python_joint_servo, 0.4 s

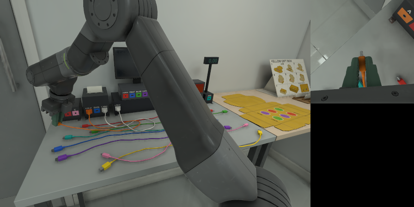R joints -43 48 61 4 50 -13, 603 431 862, 23 29 -93, 81 -59 2, 11. Torso joints 330. Base. Camera -60 241 1195, 87 -31 -39, -32 -95 3
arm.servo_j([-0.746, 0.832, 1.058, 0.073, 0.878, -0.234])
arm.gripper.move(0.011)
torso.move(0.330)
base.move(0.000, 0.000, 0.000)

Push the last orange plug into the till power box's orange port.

arm.servo_j([-0.770, 0.869, 1.024, -0.077, 0.856, 0.160])
arm.gripper.move(0.000)
